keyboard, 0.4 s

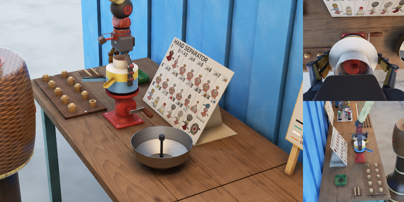R -105 790 1776, -1 100 -1, 49 0 -87, 121. Camera 956, 0 45 89, 100 -1 0

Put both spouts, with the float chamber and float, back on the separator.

> a1 f5 x9
